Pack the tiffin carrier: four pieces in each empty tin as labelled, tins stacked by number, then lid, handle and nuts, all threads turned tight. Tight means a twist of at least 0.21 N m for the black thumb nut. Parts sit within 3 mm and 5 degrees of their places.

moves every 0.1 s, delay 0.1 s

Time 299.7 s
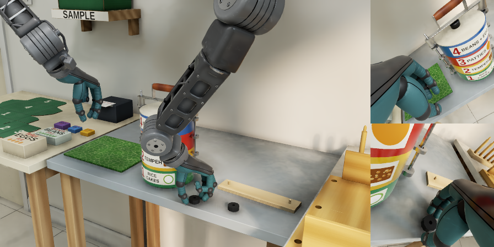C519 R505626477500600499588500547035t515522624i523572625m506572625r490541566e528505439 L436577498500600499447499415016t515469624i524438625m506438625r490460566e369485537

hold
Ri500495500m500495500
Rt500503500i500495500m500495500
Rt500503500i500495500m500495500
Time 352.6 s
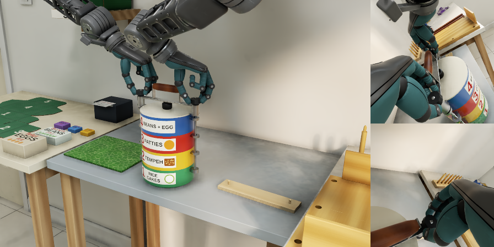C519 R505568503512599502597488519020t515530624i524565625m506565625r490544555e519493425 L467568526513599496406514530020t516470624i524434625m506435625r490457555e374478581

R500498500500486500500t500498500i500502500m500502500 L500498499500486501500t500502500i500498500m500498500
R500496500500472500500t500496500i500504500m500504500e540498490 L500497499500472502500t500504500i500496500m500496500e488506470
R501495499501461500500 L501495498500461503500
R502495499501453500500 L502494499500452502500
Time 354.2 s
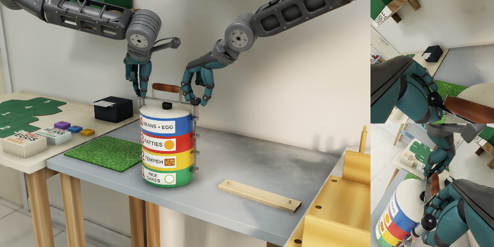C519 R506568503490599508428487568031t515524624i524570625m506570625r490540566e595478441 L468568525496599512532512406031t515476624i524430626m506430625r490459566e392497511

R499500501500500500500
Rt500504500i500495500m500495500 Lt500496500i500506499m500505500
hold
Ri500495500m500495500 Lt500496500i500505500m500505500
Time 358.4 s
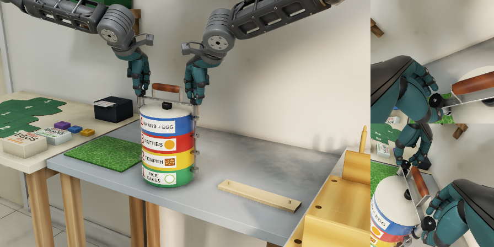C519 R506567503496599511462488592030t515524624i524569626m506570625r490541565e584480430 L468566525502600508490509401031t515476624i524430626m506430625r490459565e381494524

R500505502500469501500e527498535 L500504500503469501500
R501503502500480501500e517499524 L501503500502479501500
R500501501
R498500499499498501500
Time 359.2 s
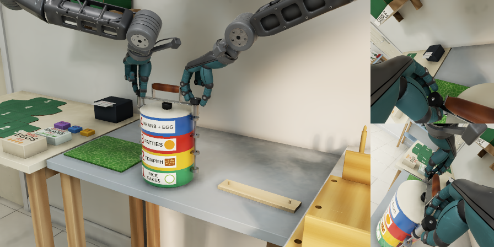C519 R506568503490599508427487567031t515523625i524569626m506570625r490541566e596478443 L468568525496599512533512406031t515476624i524430626m506430625r490459566e392497511

Rt500507500i499494500m500495500 Lt500495500i500507500m500505500
hold
Rm500495500 Lm500505500
Rt500506498i500497499m500499499 Lt500496499i499503499m500501499
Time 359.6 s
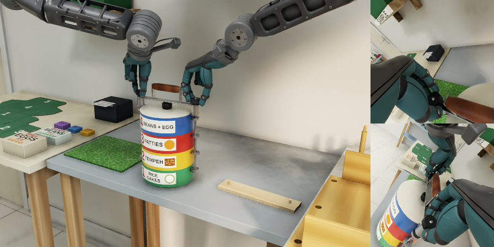C519 R506568503490599508427487567023t515527625i524566626m506566625r490541566e596478443 L468568525496599512533512406023t515473625i524435626m506435626r490459566e392497511

Rt501517494i499492497m500495497r500500497 Lt501486496i498508497m500506497r500500498
Rt502521493i499490497m500493497 Lt502476492i498512496m500510496r500500497
R499500500500506500500t502519494r500500497 L500500500500506500500r500500497
R499500500500518500500t501515496i499491498m500494499r500500497e484502478 L499500500500518500500t502477492i498513496m500511496r500500497
R498500500500529500500e478504474 L499500500500529500500t502478493r500500497
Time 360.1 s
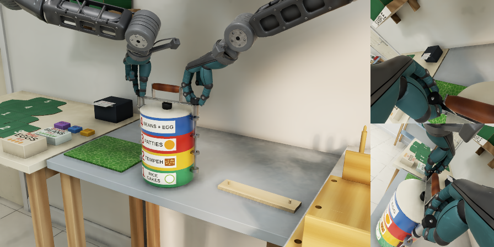C519 R506568503491599508434488574020t514530624i524565625m506566625r490541562e593479439 L468568525497599512522512403020t515470624i524436625m506435625r490459563e390497514

R499500500501533500500t503516495i498491497m500493497r500500497 L499500500500533500500t502481494i498512496m499510496r500500497
R498500501501541500500r500500497e462511470 L499500501500541499500t502482495i499511497m499508497r500499497
R498500501500552499500i498493498m499495498 L498500501500552499500t501484495i499510497m500507497r500499497
R498500501501560499500t504515496r500501497 L498500502500559500500t502486496i499509498m500507498r500499497
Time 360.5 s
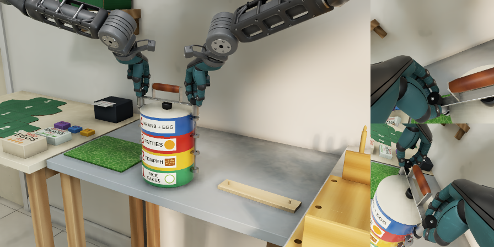C519 R506568503496599511476488596020t514529624i524564625m506565624r490541559e583481430 L468568525504599512474512404020t515471624i524436625m506436625r490459559e381495526

R498500501501562499500t504517495i499492498e426523478 L498500502500561500500t502487496i498508498m500506498e475477575
R498500502501562500500 L499500502500561499500t502488497i498507498r500499498
R499500503500562500500t504516495r500501499 L499500502500561499500t501489497m500505498
R499500502500555499500 L499500502500554500500r500499499
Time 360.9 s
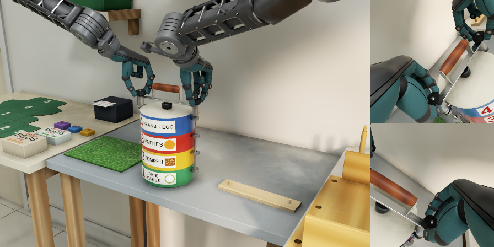C519 R505568503507599509568488573020t514529624i524564625m506565625r490542556e545491420 L467568525513599504406513469020t515471624i524436626m506435625r490457556e370483561

R499500502499545499500t504515496i498493498r500501499 L500500502499545500500e506483548
R499500501499539499500 L501500502499539500500t500488497i499509497m500506498
R499500501500531500500t503513496e461505513 L500500502499530500500t501487496i499509497
R500500500500516500500 L500500501499516499500t501486496m500507497
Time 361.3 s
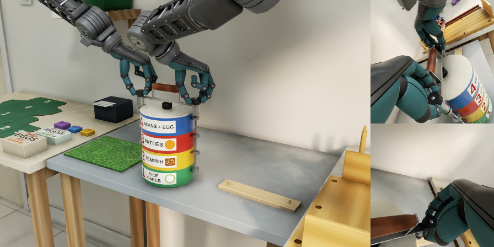C519 R505568504512599503595487528020t515530624i524565626m505565625r490543555e526493423 L467568525513599497403513521020t516471624i524435626m506435625r490457555e372478576

L501500500i498510497
R500500500t503515496i499492497 Lt500486496
Ri499491497 Lm500508497
R500500500500499500500t501509498i499495499m500498499 L501500500500498501500t500492498i499506499m500504499
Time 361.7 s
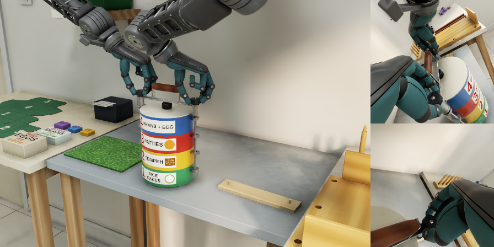C519 R505568504512599502597487520020t515529624i524565625m505564624r490543555e521494425 L467568525514599495405514529020t515471624i524435626m506435625r490457555e374477581

R500500500500496500500t500501500i499500500m500499500 L501500500500495500500t500499500i500501500m500501500
R500499500500487500500t500498500i500502500m500502500 L500499500500487500500t500502500i500498500m500498500
R501497500500474500500t500496500i500504500m500504500 L500497499500475500500t500503500i500495500m500496500e487504471
R501495500500464500500 L501495498500465500500t501503500m500496500
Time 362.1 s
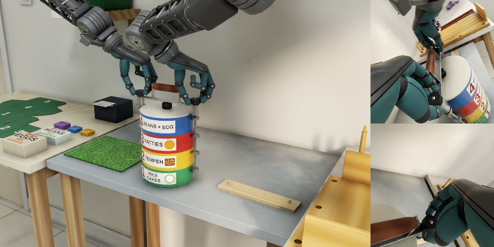C519 R505568504512599504594487532025t515527624i524567625m505566625r490543555e524494424 L467568525513599497402514516024t515473624i524433626m506433625r490457555e372478577

R501495499500457500500 L501495498500457500500m500498500
R501495499500449500500t500499500i500501500r500499503 L501495498500448500500t500502500m500499500r500502504e498520447
R502496498500443500500t500499500r500497506 L501496498501442500500r500503506e506525438
R503498499500441500500m501501501r500497507 L502498499501440500500r500502508e515528430
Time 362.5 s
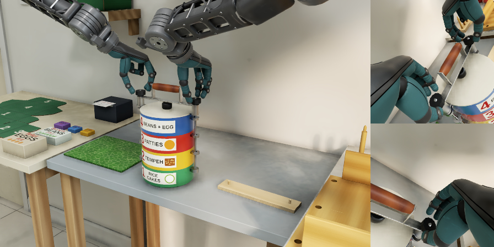C519 R505566504507599510554488583030t515525624i524570625m505569625r490542557e547490420 L467566525512599505413513453030t516475624i524430626m506431625r490458558e369483560

R502501499500440501500r500499506 L502500499500440500500
R502503500500440501500r500500505 L502502499500439501500r500500504
R503503501500445501500e558482533 L502504498500444501500
R503503502500455501500 L501505498501454501500
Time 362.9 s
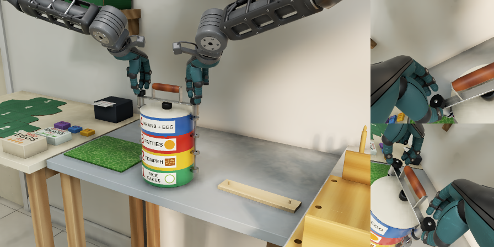C519 R506567503497599512473488596031t515524624i524570625m506570626r490540565e578482426 L468566525504599511478512403030t515476624i524430626m506430625r490460565e376493531

R501504503500463501500 L500505500501463501500r500500501e532509462
R500505501499467501500e527497535 L501504500500467501500
R501503501500478501500 L502503500500478501500
R500501501500491501500
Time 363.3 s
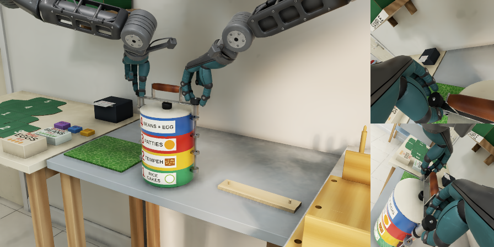C519 R506568504491599509429488569031t515524624i524570625m506570626r490540566e594478440 L468568525497599512530513405030t515476624i524430626m506430625r490460566e390496512

L499501499500498500500
hold
hold
Rt500504500i500496500m500496500 L500499500t500497500i500505499m500503500
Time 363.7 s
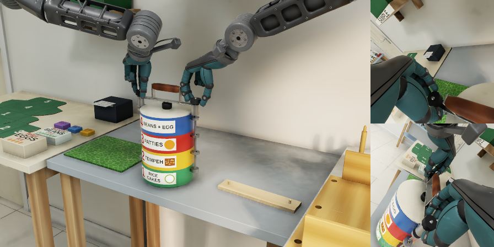C519 R506568504490599508427487567031t515524624i524570625m506570626r490540566e596478443 L468568525496599512534513407030t515476624i524430626m506430625r490460566e392497510

Rt500505500i500495500m500494500 Lt500496500i500506499m500505500
Rt500505500i500495500 Li500505500m500505500
Rt500506498i499496499m500496498 Lt500497500i500499500
Rt502518494i498491497m499492496r500501498 Lt500493498i499503499m500503498r500500499
Rt503527490i498487495m499488494r500500497 Lt501483495i498509497m500507496r500500497
Rr500500497 L500501500500501500500t502478493i498512497m500510496
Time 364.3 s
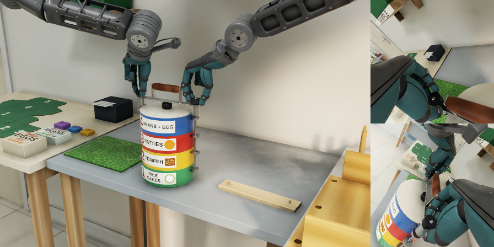C519 R506568504490599508427487567021t515529624i524565625m506565625r490540565e596478443 L468568525496599512534513407022t515472624i524434625m506435625r490460566e392497510

R499499500500510500500t503526490i498486495m500488495r500500497e491501488 L500500501500511500500t502480493m500510496r500500497
R499500500500523500500i498486496r500500497e482504476 L499500501500524500500t502479493i498512496m500511496r500500497
R498499500500531500500t503524491m500489496r500500497e476505472 L498500500500531500500t502478492i498513496m500512496
R499499501501536500500t503523492i498488496m500490496r500501497e470508472 L499500500500535500500t501479493m500511496r500500497
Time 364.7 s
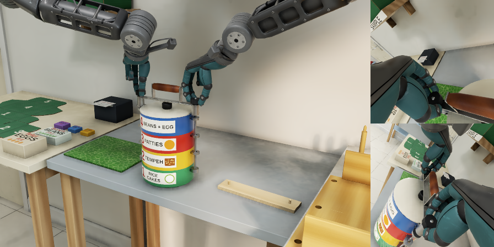C519 R506568503492599509437488577019t515530623i524565625m506564624r490540561e592479439 L468568525498599512518512402019t516470624i524435625m506436624r490460562e388496514

R498500501501546500500t503521493i498489496r500501497 L499500501500545500500t501478492
R497500501501556500500t503518494i498491497m500492497e443520469 L499500501500556500500t501480493i499512496m499510496r500499497
R497499501501561500500t503516495i498492498m500493497r500501498 L498500502500561500500t502482494i499510497m499509496
R498499502500561500500i499493498 L499500502500561500500t502484495i499509497m500508497r500499498
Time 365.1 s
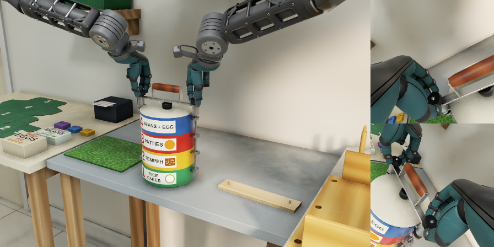C519 R506568503499599512495488599020t513529624i524564625m506564625r490541558e575484426 L468568525506599511456512411019t515470624i524436625m506436625r490459559e376492535

R498500502500562499500t504515496m500494498r500501499 L499501502500561499500t502485496i498508498m500507498r500499498
R499500502500559499500i499493498r500501499e418519499 L499500502499558499500t501486496i498507498r500499499e495475566
R499499502500550499500t504516496m500493498 L499500502499549500500t501487496r500498499
R499499502500540499500 L501500502499540500500t500488497m500507497
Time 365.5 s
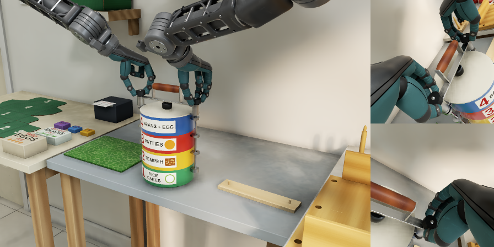C519 R505568504509599509573488568020t514529624i524564625m506565625r490543556e543492421 L467568525513599503404513476020t516470624i524435625m506436625r490458556e369482563

R499500501500535500500t504517495 L501500501499535500500t499489497
R499500501500527500500t503511497i498496499m500496498 L501500501499526499500
R499500501499514500500 L500500501500513499500t500488497
Rt504511497i499495499m500495498
